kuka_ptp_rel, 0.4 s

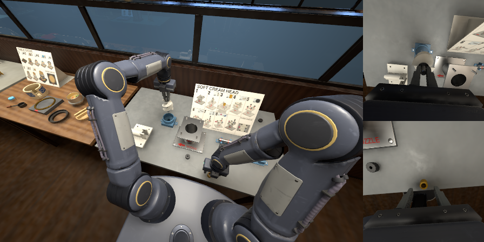R joints -43 37 -14 139 -31 17 62, 256 -81 67, 0 0 -100, 0 -100 0, 55. L joints 0 33 1 72 -21 75 8, 550 265 250, 0 0 -100, 2 -100 0, 13. Torso joints 517. Base. Camera 45 23 743, 58 17 -79, 28 -96 0

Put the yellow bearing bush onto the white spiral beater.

R: PTP_REL {A1 0.03, A2 0.02, A3 0.03, A4 -0.05, A5 0.02, A6 0.04, A7 -0.02}
L: PTP_REL {A1 -9.61, A2 -5.84, A3 1.80, A4 4.84, A5 0.16, A6 4.83, A7 9.77}
L: GRIP(6.1)
